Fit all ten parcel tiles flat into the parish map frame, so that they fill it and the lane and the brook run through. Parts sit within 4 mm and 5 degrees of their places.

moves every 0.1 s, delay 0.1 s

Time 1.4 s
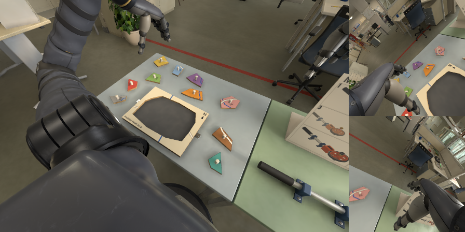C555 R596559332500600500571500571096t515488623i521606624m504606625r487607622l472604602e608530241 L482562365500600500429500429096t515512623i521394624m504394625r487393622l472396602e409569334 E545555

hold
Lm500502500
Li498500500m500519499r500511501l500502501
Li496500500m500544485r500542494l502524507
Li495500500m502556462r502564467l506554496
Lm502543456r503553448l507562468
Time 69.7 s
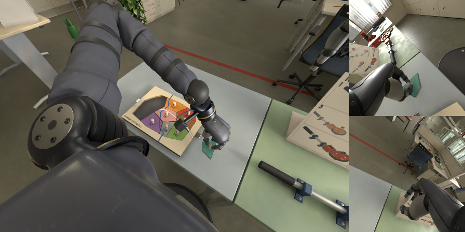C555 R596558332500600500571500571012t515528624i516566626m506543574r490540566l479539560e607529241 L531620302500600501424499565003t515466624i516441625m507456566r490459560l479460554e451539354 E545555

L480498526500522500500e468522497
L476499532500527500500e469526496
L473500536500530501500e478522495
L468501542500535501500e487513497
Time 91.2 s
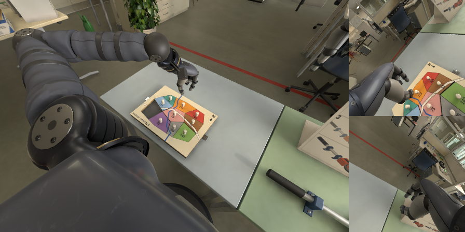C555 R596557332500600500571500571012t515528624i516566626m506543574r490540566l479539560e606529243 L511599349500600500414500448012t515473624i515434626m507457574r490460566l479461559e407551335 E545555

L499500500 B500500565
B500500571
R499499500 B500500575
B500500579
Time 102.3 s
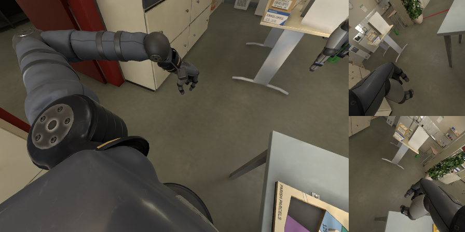C555 R596557332500600500571500571012t515528624i516566626m506543574r490540566l479539560e607529241 L511599349500600500414500448012t515473624i515434626m507457574r490460566l479461559e409551336 E545555

hold
E496501
E478503
E448507
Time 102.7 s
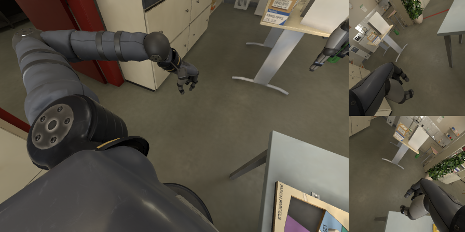C555 R595557333500600500570500571012t515528624i516566626m506543574r490540566l479539560e607529242 L510599349500600500415500448012t515473624i515434626m507457574r490460566l479461559e409551336 E545555

E414511
E386515
E370517
E370518
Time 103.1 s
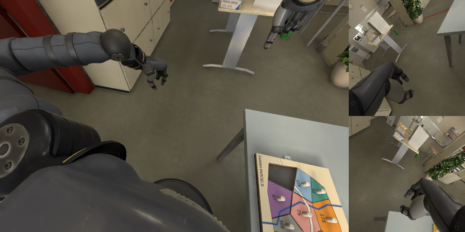C558 R552556361500600500540500592012t515528624i516566626m506543574r490540566l479539560e596528280 L468598346500600500439500421012t515473624i515434626m507457574r490460566l479461559e377550297 E524558

E385516
E414512
hold
hold
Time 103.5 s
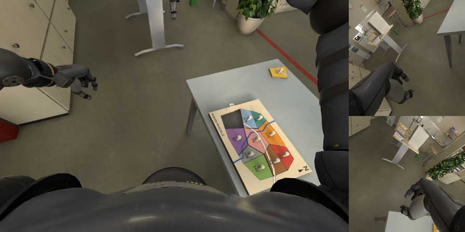C561 R488555372500600500494500600012t515528624i516566626m506543574r490540566l479539560e563527319 L419597320500600500482500402012t515473624i515434626m507457574r490460566l479461559e360549235 E497562

hold
hold
hold
hold
hold
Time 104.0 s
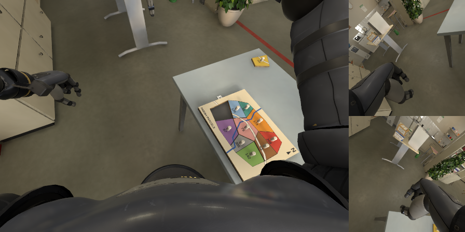C562 R481555371500600500489500599012t515528624i516566626m506543574r490540566l479539560e559527322 L415597316500600500486500401012t515473624i515434626m507457574r490460566l479461559e360549229 E494562

R502501500
R506503501500501500500
R516507504500503500500
R527512507500505500500
R540518511500507500500
